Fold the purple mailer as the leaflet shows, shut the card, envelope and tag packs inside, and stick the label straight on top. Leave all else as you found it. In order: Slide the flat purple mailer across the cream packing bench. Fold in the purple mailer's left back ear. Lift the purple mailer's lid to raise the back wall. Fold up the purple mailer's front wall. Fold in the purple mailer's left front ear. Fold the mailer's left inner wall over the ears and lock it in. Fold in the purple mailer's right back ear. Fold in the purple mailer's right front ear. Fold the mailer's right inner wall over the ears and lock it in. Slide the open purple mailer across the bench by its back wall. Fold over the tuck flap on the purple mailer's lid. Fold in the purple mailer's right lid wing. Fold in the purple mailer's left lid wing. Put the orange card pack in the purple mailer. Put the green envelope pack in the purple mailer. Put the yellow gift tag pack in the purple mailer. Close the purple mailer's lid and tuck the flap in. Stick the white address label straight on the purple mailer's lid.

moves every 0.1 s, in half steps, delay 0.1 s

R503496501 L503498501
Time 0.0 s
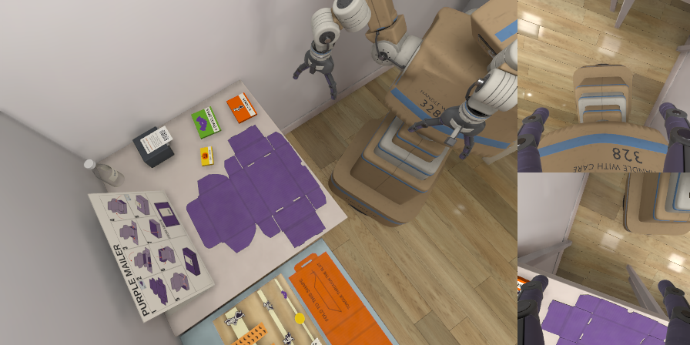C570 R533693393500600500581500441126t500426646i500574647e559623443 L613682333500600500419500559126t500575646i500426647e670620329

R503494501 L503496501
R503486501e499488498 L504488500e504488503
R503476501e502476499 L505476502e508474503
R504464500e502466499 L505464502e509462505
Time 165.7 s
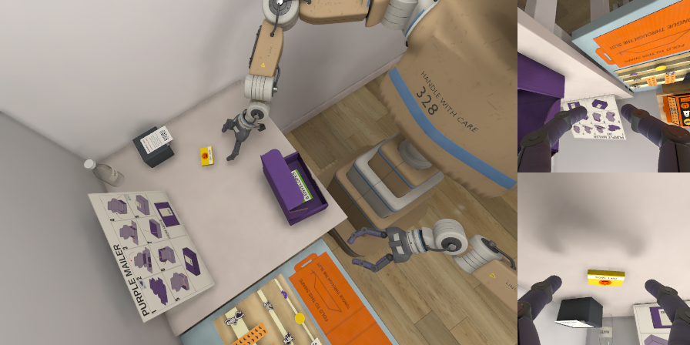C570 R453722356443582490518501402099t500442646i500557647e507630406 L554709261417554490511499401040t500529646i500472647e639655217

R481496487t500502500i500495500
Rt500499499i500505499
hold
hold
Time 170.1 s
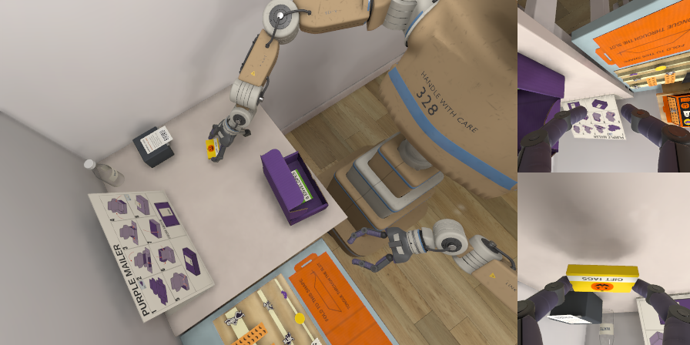C570 R445722353442581490518501402068t500456646i500541647e507633401 L554709261417554490511499401040t500529646i500472647e639655217

R613484515503490496500e502482541
R611484510503488496500e504482522
R612484503503488496500
R612484494503490496500
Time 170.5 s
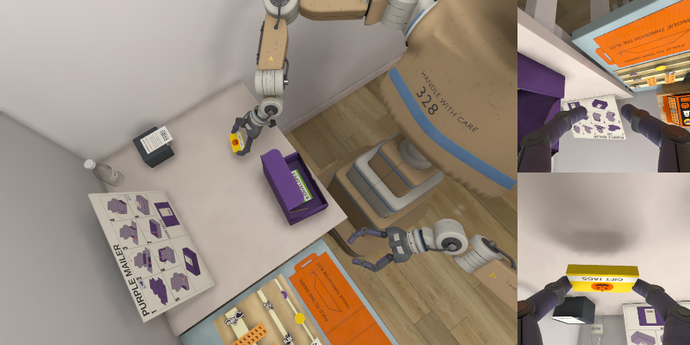C570 R468719356444582486526502404068t500456646i500541647e507629412 L554709261417554490511499401040t500529646i500472647e639655217

R611482483503490496500
R609480473502488495500
R603480460502488495500e496480407
R597480448502490495500e503462370
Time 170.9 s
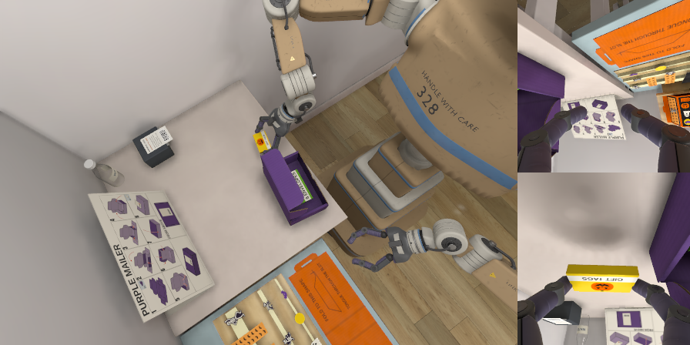C570 R490715353448583483534502406068t500456646i500541647e506627406 L555709261417554490511499401040t500529646i500472647e639655218

R590480433505492496500e520446345
R581482422504492494500e538442345
R567486411502494495500e545458375
R552498409503496492500
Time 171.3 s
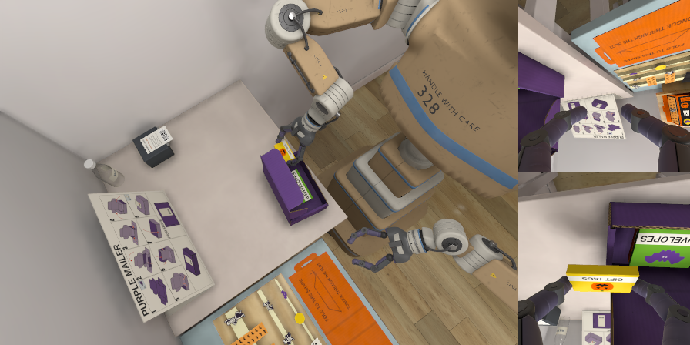C570 R509711340451585480541502409068t500456646i500541647e510617378 L554708261417554490511499401040t500529646i500472647e638655218

R536504402503498492500
R524516405500500491500
R513512439
R505502478
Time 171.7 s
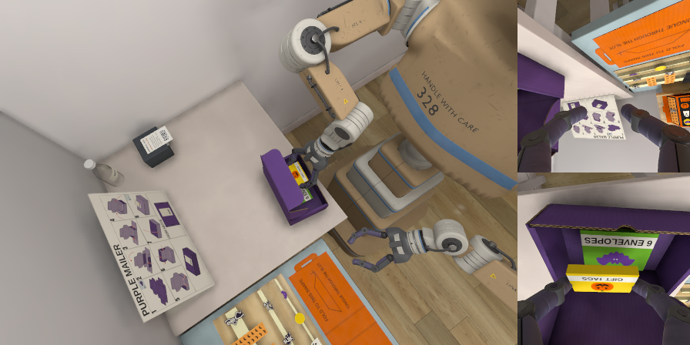C570 R517713320456588481542501409068t500456646i500541647e518618361 L555709261417554490511499401040t500529646i500472647e639655217

hold
hold
hold
hold
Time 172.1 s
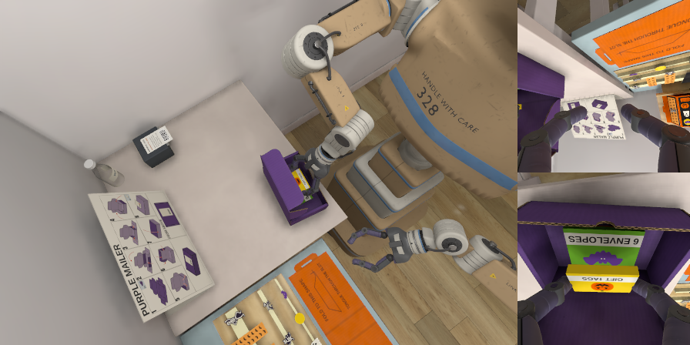C570 R517714317457588480542500409068t500456646i500541647e519619360 L555709261417554490511499401040t500529646i500472647e639656217

R500498504
R499498507
R499498507
hold
hold
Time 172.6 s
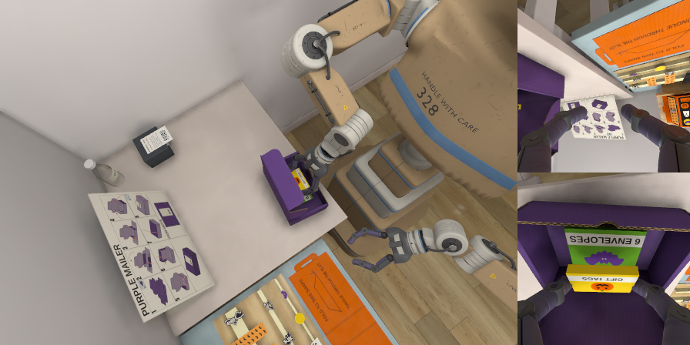C570 R517714317457588480542500409068t500456646i500541647e518619360 L555709261417554490511499401040t500529646i500472647e639655217

R492514497
R483530492
R486542493
R493546499e502530495
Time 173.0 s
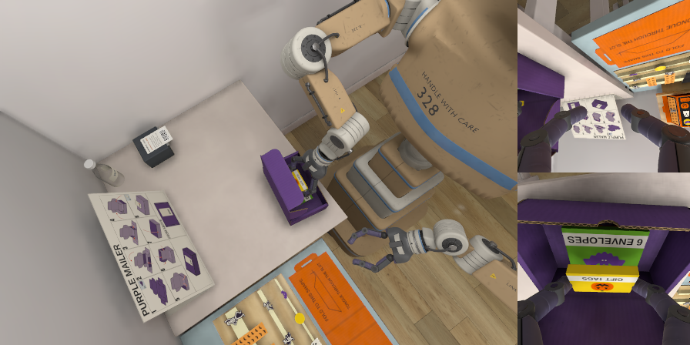C570 R515717316457588480542500409068t500456646i500541647e518622361 L555709261417554490511499401040t500529646i500472647e639655217

R498546501e502530495
R501544502
R502528504500500500500
hold
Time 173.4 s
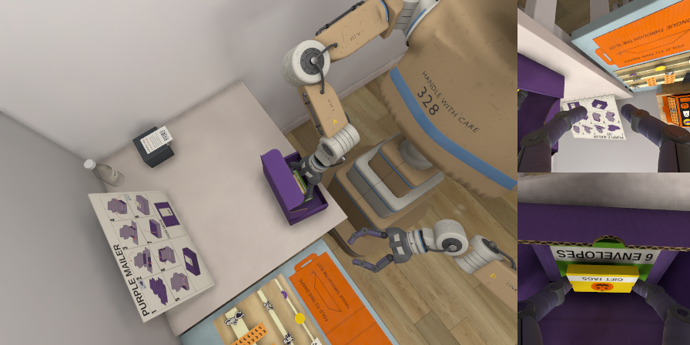C570 R514727316457588481542501409068t500456646i500541647e519629360 L555709261417554490511499401040t500529646i500472647e639655218

hold
Rt500507500i500488499
Rt500502500i500496500
Rt500499500i500501500
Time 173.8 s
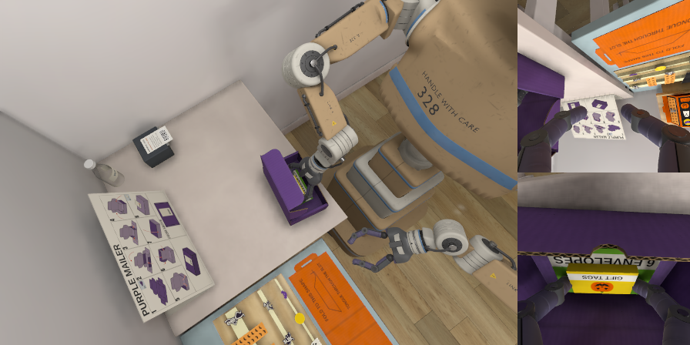C570 R514728316457588480542500409069t500455646i500540646e518630360 L555709261417554490511499401040t500529646i500472647e639655218

Rt500497500i500503500
Rt500495500i500505500
Rt500491500i500513500
Rt500493500i500515500
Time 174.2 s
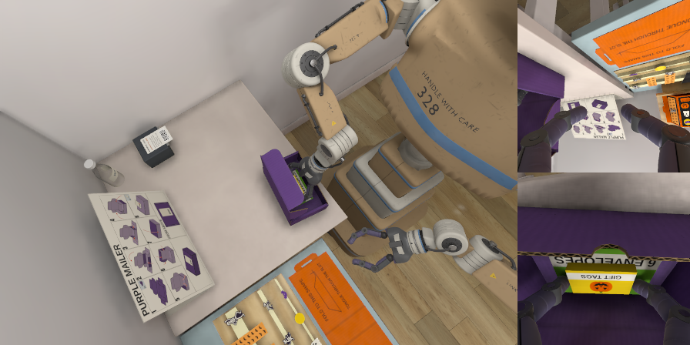C570 R514728316457588480542500409075t500451646i500542646e518630360 L555709261417554490511499401040t500529646i500472647e639655218

Rt500498500i500514500
Ri500510500
hold
hold
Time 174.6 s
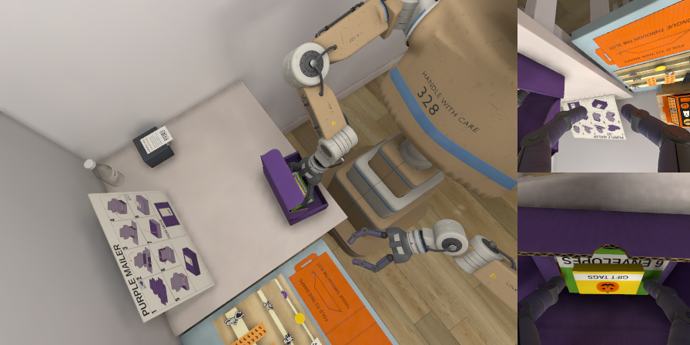C570 R514728316457588480542500409093t500447646i500556646e518630360 L555709261417554490511499401040t500529646i500472647e639655218

Ri500502500
Ri500500499
Ri500498500
R501498502i500497500
R501494502i500496500
R502478504i500496500
R504460503i500496500
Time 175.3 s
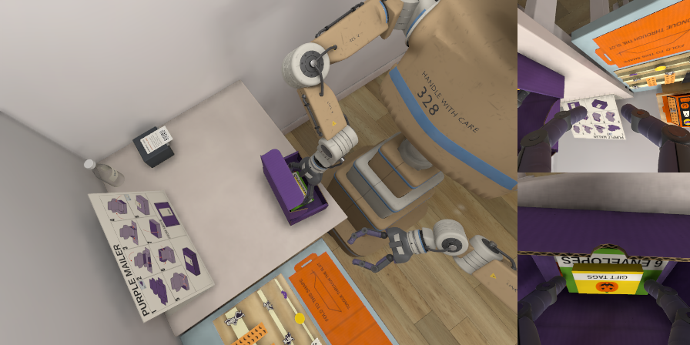C570 R514728316457588480542500409091t500447646i500555646e519629360 L555709261417554490511499401040t500529646i500472647e639655218

R510448506
R516444510
R524442513
R529444515
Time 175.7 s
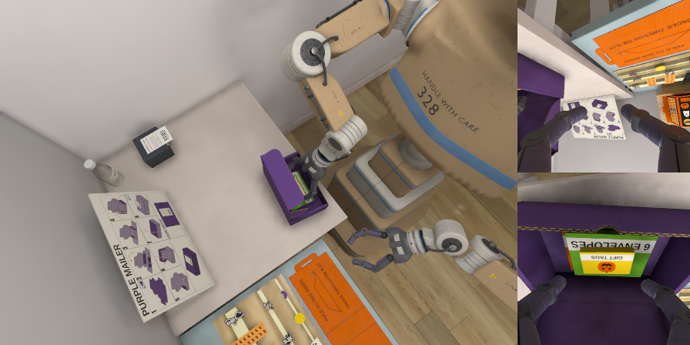C570 R516717317457588480542500409089t500447646i500552646e518623360 L555709261417554490511499401040t500529646i500472647e639655218

R520462510
hold
hold
hold
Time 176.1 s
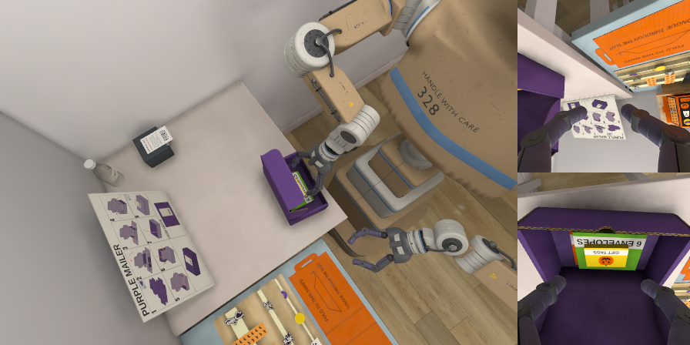C570 R520711318457588480542500409089t500447646i500552646e519618360 L555709261417554490511499401040t500529646i500472647e639655218

R502498504
hold
B499498502
B495490507
B490479514
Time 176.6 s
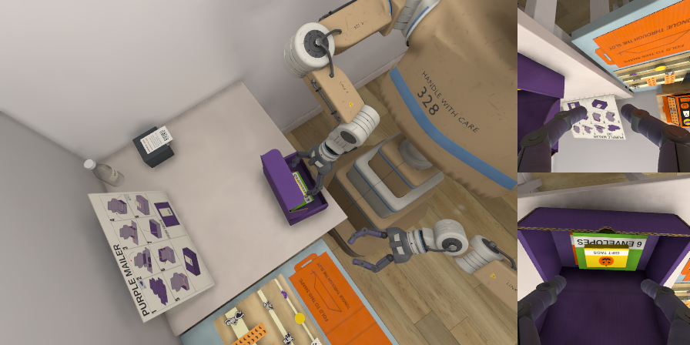C570 R520711318457588481542501409089t500447646i500552646e519618360 L555709261417554490511499401040t500529646i500472647e639655218

B486467522
B482458527
B479451532
B477446535
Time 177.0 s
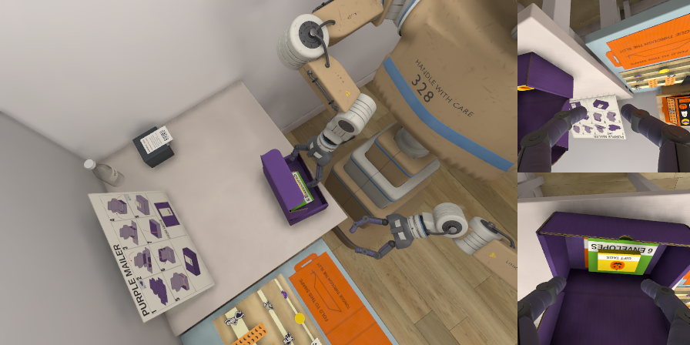C570 R519711326458588478548500412089t500447646i500552646e515617368 L557709271417554485517499401040t500529646i500472647e643656233

B476443537
B476442538
B478447536
B479451533
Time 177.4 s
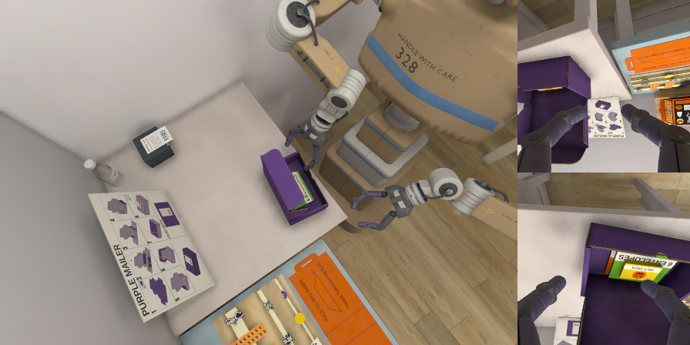C570 R517711340461588474557500418089t500447646i500552646e509618381 L561708290419554476527499404040t500529646i500472647e650655260

B482459527
B486468521
B491478514
B496490506
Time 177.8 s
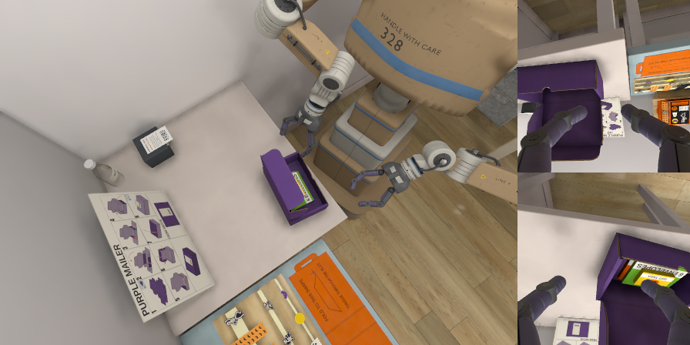C570 R514711351463588470563500423089t500447646i500552646e503618390 L562709304422554470535498406040t500529646i500472647e654655282

hold
hold
hold
hold
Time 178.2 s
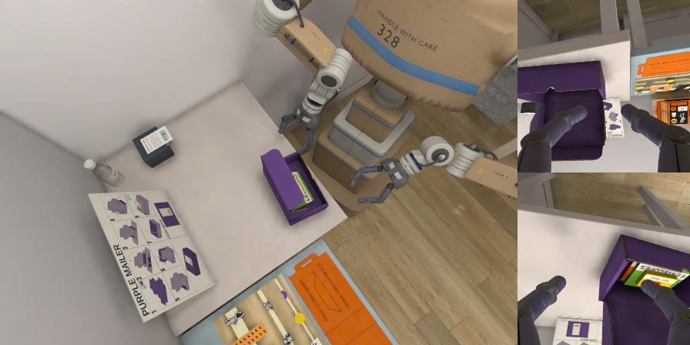C570 R513712352464588470564500423089t500447646i500552646e502618392 L562709305422554469536499407040t500529646i500472647e654655285

hold
hold
hold
R500476496499502494500t500503500i500497501e491472513 L492506511502500495500t500503500i500497500
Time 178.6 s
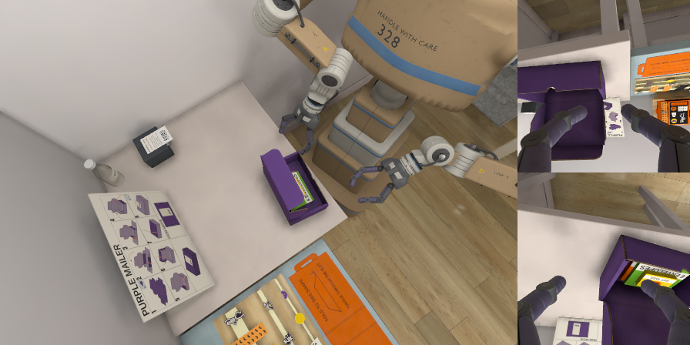C570 R513711352464588470564500423089t500447646i500552646e502618392 L562709305422554469536499407040t500529646i500472647e654655285

R498454492498504486500t500504501i500490501e485448525 L482514517504498489500t500505500i500494500
R495444489497504484500t500503500i500495500e477448535 L478516519506498489500
R493444486496504482500t500503500i500495500e474462539 L479516521506498489500t500505500i500495500
R490444483496502482500 L483516519505498487500t500504500i500496500
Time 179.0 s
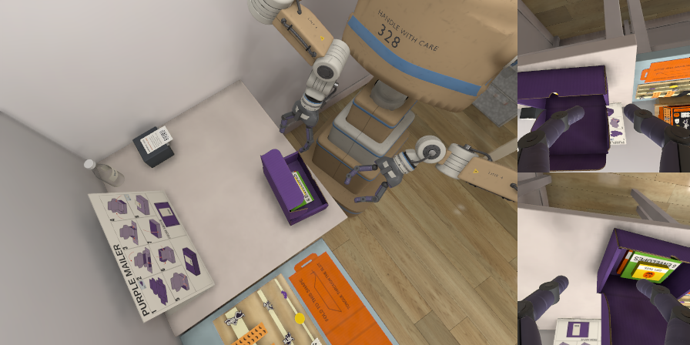C570 R513704350470590470562495422079t500450647i500546647e500610396 L559711308425559470537499407048t500533646i500468647e649653284

R484444481494502483500t500502500i500496500 L483518519507498486500t500505500i500495500
R481446478494502483500t500503500 L483518519507498486500t500504500
R477448475495502485500t500508500i500495500 L482520517507498486500t500505500i500494500
R475452474495502485500t500504500i500492500 L482520517505498487500t500504500
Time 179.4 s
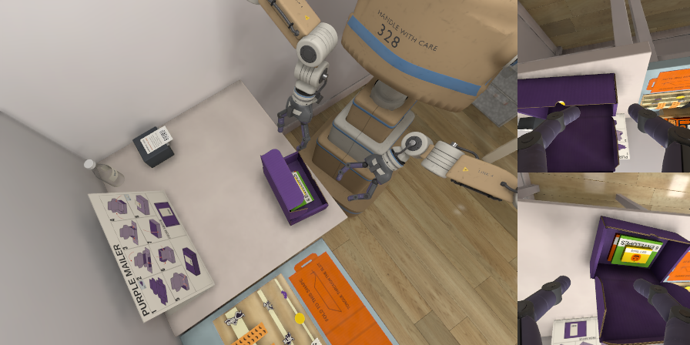C570 R510693345481592467559484421074t500453646i500543647e494604405 L554715311431567471538500408058t500538646i500463647e642655286

R472454473494504483500t500512499i500479497 L482520517505498487500t500505500i500494500
R471458472494502483500t500504500i500496500 L481520516507498486500
R472462469495502485500t500505500i500499500 L481518516507498486500t500505500i500495500
R471466467493502486500t500503500 L482518517504498485500i500496500
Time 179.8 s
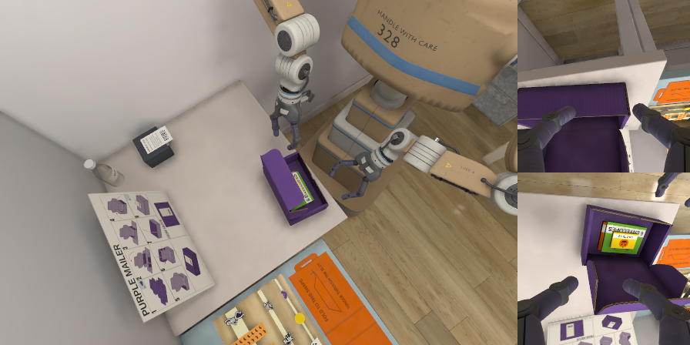C570 R505684339491593464556474421049t500463646i500529645e490602411 L550720314438574473540500408069t500543646i500458647e634661291

R470470465492502484500t500505500i500499500 L480518518505498487500t500505500i500495500e448504525
R471476467492502484500t500501500i500499500 L479516516505498487500t500504500i500496500
R472480464493502486500t500506499i500489498 L479516516505498487500t500505500i500494500
R476486463493502486500t500504500i500496500 L479516516505498487500t500504500
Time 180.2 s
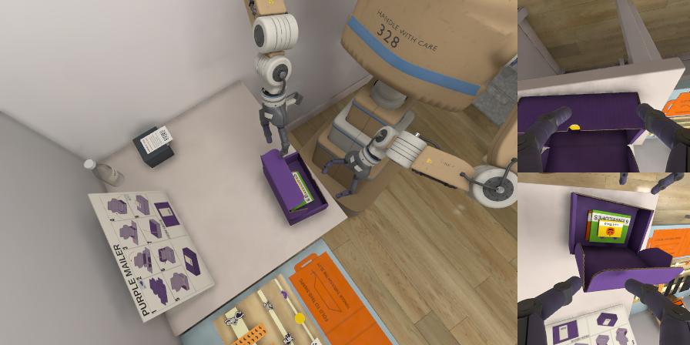C570 R499678331502592460551465421049t500466646i500532646e489603412 L545724318446580476541500409079t500548646i500453647e624663296

R478492462491502486500t500509498i500489498 L481516516506498489500t500504500i500496500
R479498459491502486500t500503500i500499501 L484512514504498489500
R483506459491500486500t500506499i500491499 L490508511503498492500
R487514458491500485500t500514496i500479493 L494502507i500499500
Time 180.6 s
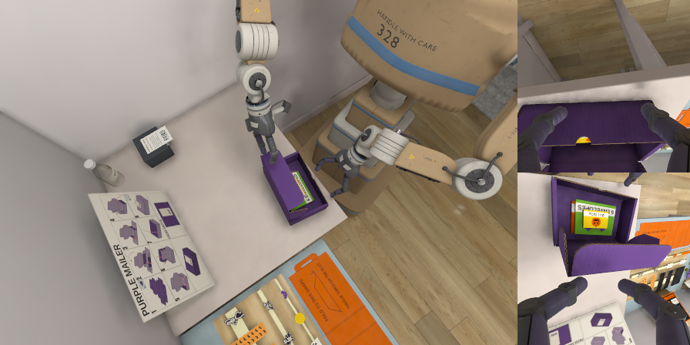C570 R493677323511589455546456423034t500474645i500524645e490606409 L541728321453586478542500409089t500553646i500448647e616663301

R491520458491502485500t500503501i500497501
R497530460491502486500t500501502
R501538460490502487500t500498502i500502503
R505546458490502487500t500502501i500502502
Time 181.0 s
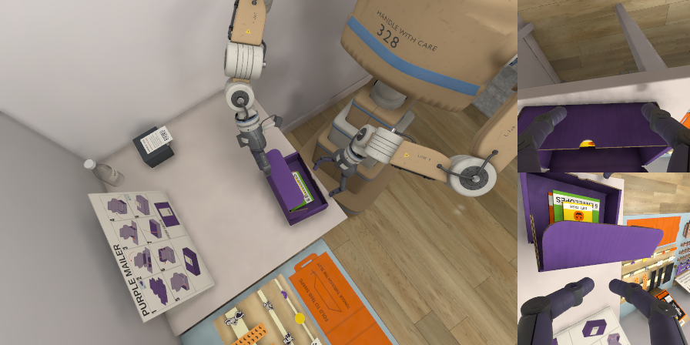C570 R491681313520584450540446425020t500479645i500516645e493614403 L540729322455587478543500410090t500553646i500448647e615663302

R508548461490502487500t500506498i500491497
R508530474492502493500t500501501i500502501
hold
hold
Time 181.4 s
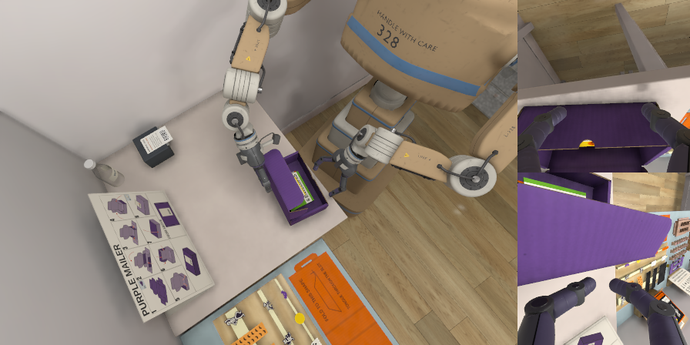C570 R492691305527579445534439429014t500483645i500513645e497623396 L540729321455587478543500410090t500553646i500447647e615663302

R503498505
hold
hold
L502496499
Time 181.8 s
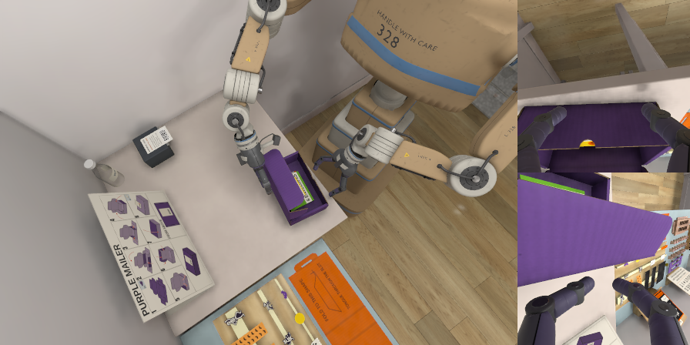C570 R492691305526579444534438429021t500481646i500518647e497623396 L540729322455587478543500410090t500553646i500447647e615663302

R506496504 L503496496
hold
hold
hold
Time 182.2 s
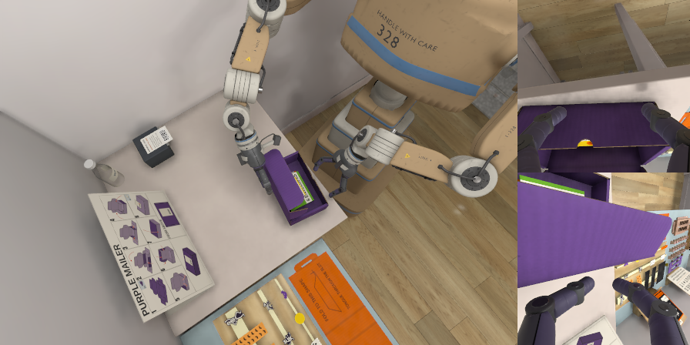C570 R492691305526579444534438429021t500481646i500518647e496623397 L540729321455587478543500410090t500553646i500447647e615663302

R528500513501500502500 L491500495
R551500525501502506500e471490533 L482502491
R560502529501502511500e471490533 L480502490
R560506529501500511500e484494523 L484500490500502500500
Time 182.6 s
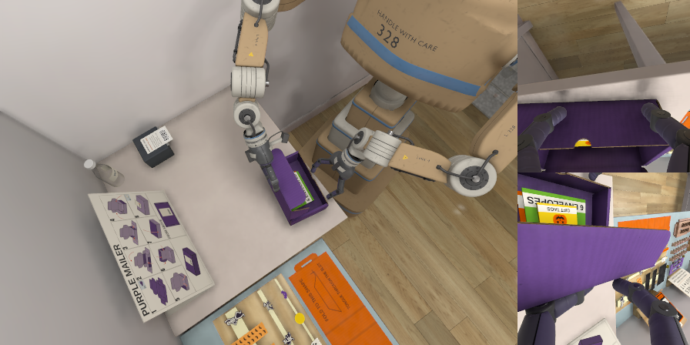C570 R498691308523580444535440428021t500481646i500518647e493622401 L538729319455587478543500410090t500553646i500447647e614662302

R558516526501500513500 L492500493
R556522525501500515500
R553530524501500515500t500499500
R553536524501500515500
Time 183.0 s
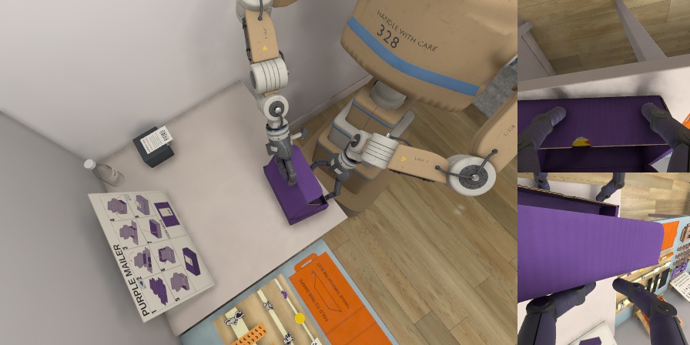C570 R509695313515582444541443428019t500483646i500518647e490622405 L536730318455587479542500409091t500553646i500446647e613662302

R550544521502500514500
R542544518503502512500t500496501
R526528512503500507500t500496501 Li500501500
R511510506502500504500t500496501
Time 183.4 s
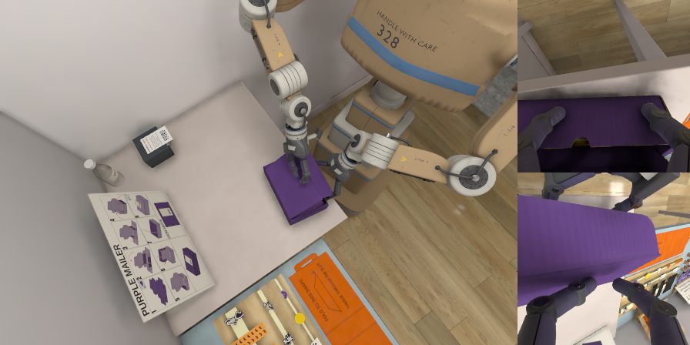C570 R517703317506583445545449427018t500483645i500518647e491625403 L536730318455587479542500409091t500553646i500446647e613662302

Rt500496501 Li500502500
Rt500496501
L505492502
R504500503t500495502 L524468513i500503500
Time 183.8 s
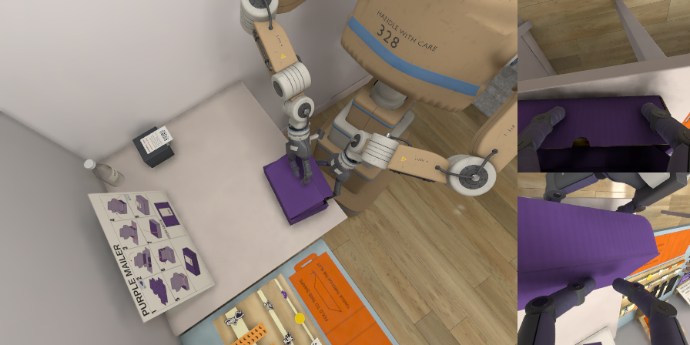C570 R518704317506583445546449427019t500483645i500518647e492626402 L536730318455587479542500409091t500553646i500446646e613662302

R504502505500502500500 L541438521i500501500e497478488
R506502504 L534424515e483448482
R504502505502502499500 L513424505i500499500e470428483
R504502503 L489448496499502498500e473434489
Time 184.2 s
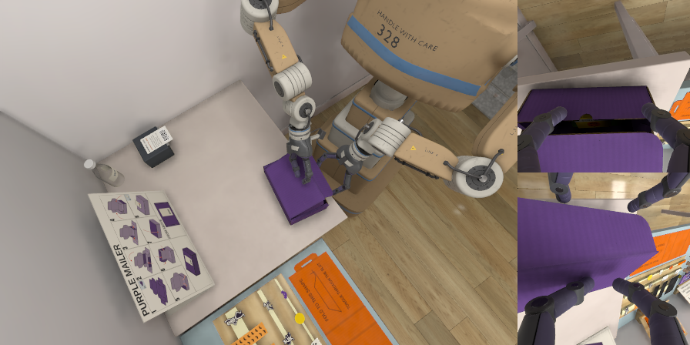C570 R518704317505584445545449427021t500481646i500518647e492626402 L542718321454586479542500409089t500553646i500448646e613657300

R504502503501502502500 L475472490e481450491
L466494485e484466499
R508506503502500499500 L465504486e487474500
R512510503 L468508488
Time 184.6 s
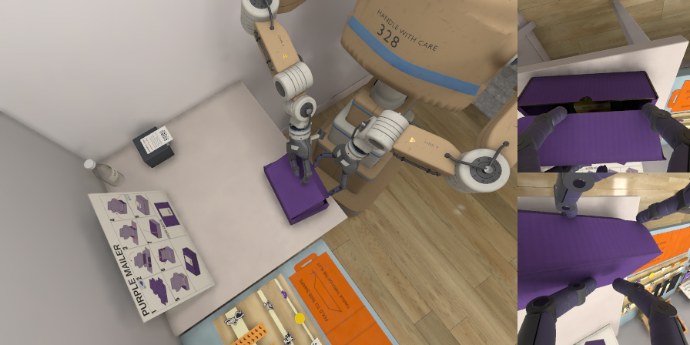C570 R518704317503584446545450426017t500484645i500518647e492625401 L537715318455587479541498409089t500554646i500448647e608646299

R513514505504500500500t500492503 L478512491i500498500
R513516505505500502500 L496518497
R513518505505502502500 L512518501501500502500
R513522505508502503500t500495501 L528512502
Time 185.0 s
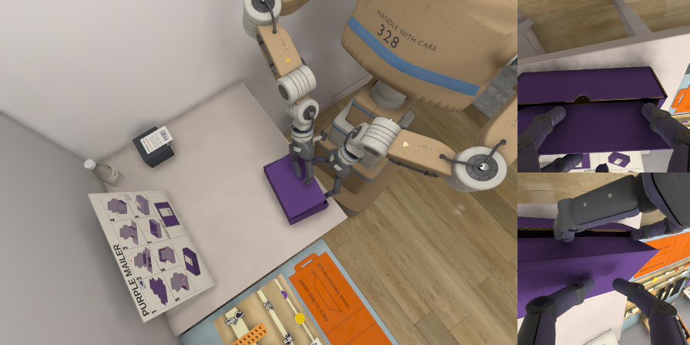C570 R520707317503585448545453425020t500481647i500518647e494626399 L534718317455587479541499409091t500554646i500446647e607646300

R513522505508502503500 L542502500
R513522505508502503500 L555492494
R511524504508502503500 L564484485i500501500
R508524503508502503500 L570480469
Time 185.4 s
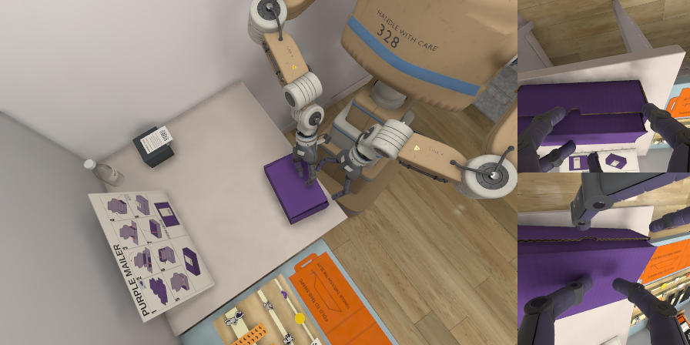C570 R522712318501588453545458421022t500479647i500518647e497628396 L543718316454586479541500409091t500554646i500446647e612648296

R508522503506502504500t500498500 L568480461e561476456
R506520504506502504500t500499500 L546486472e541476470
R505516502 L519492489
R501510502503500501500t500500501
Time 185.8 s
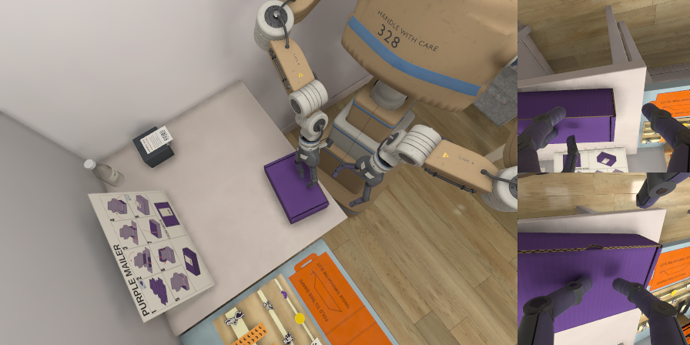C570 R523717318498591458545463419022t500479646i500518647e501630393 L554715310454586479541500409091t500554646i500447647e623644288

Rt500500501
hold
L501498502
Rt500497501
R503498501e500496500
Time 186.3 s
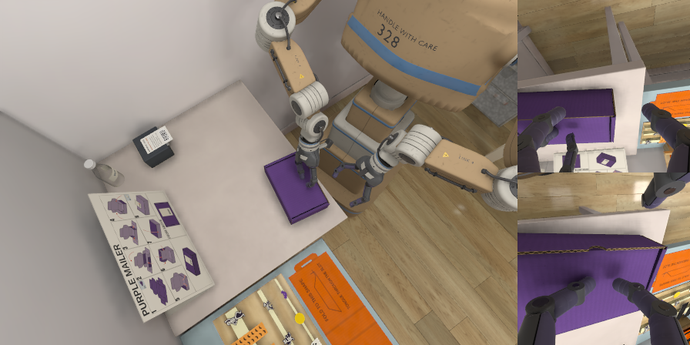C570 R523718319497591459545464418019t500482646i500518647e502631392 L554715310454586479541500409091t500554646i500447647e623644288

R503478501e501484497
R503454501e496468502
R501438502t500499500e496464502
R501440502t500501500
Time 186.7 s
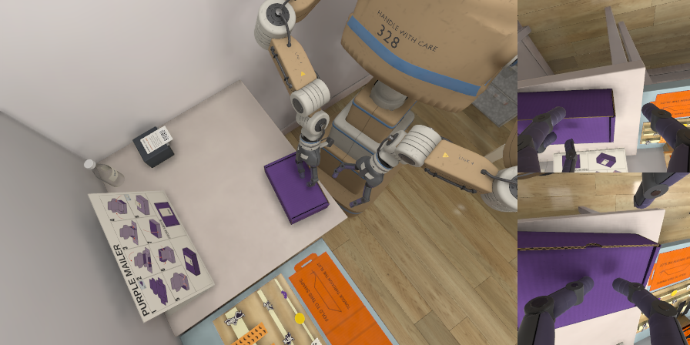C570 R523713319498591458545464418022t500480647i500518647e501627392 L554715309454587479541500409091t500554646i500447647e623644288

R501460502
R501484502t500502500
R501496502
hold
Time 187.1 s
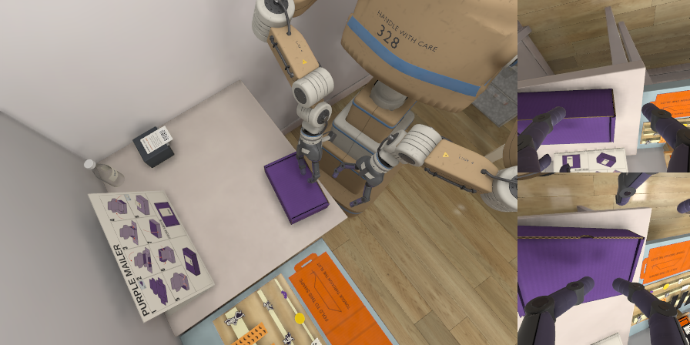C570 R523706319498591458545464419021t500481646i500518647e501622392 L554715310454586479541500409091t500554646i500447647e623644288

hold
hold
R499498503
hold
hold
R501496502
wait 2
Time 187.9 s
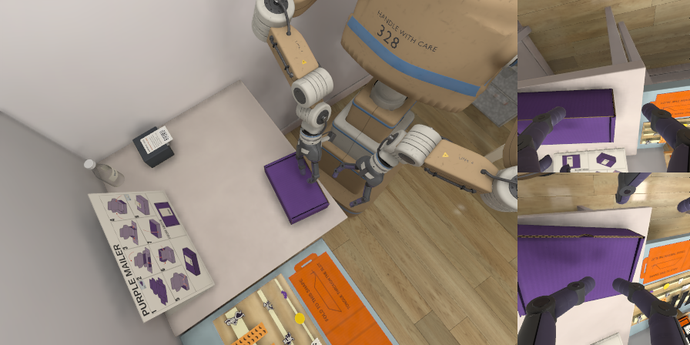C570 R523706318498591458545464418020t500482646i500518647e501622392 L554715310454586479541500409091t500554646i500447647e623644288

B502502500
B508510500
B518521499
B527531499
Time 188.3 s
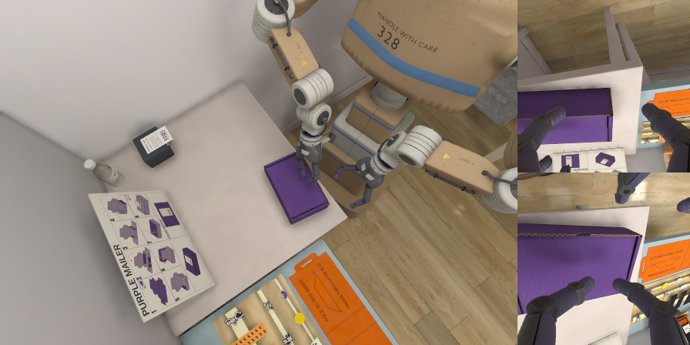C570 R523705316498591458545463419020t500482646i500518647e501622390 L554715307454586479541499409091t500554646i500447647e623644286

B532538499
B536544499
B537545499
B537544499
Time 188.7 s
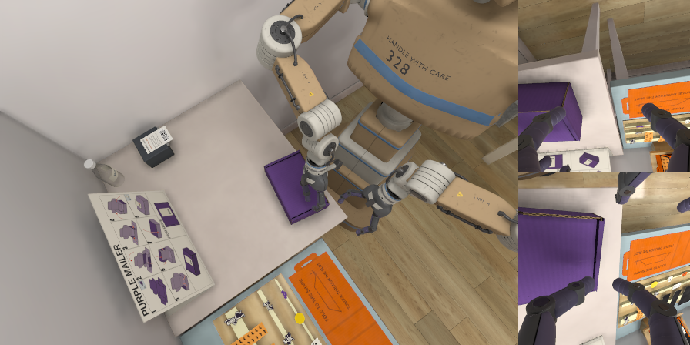C570 R526706294498591458545464418020t500482646i500518647e504622371 L556715285454587479541500409091t500554646i500447647e626644266

B532537500
B525529500
B517519500
B508509499
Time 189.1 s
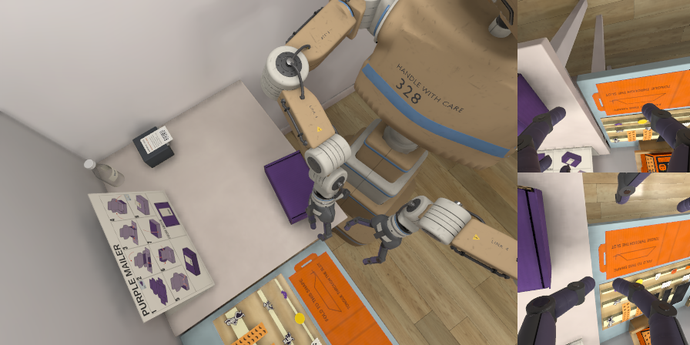C570 R528706275497591459545464418020t500482646i500518647e506622351 L559716266454587480541500409091t500554646i500447647e628644246

hold
hold
hold
hold
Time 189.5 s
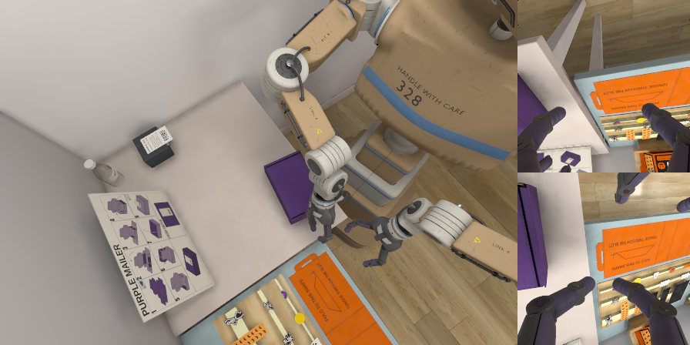C570 R528705274497591458545463418020t500482646i500518647e506622348 L559715265454586479540499408091t500554646i500447647e627644243

hold
hold
hold
R468500531494510501500
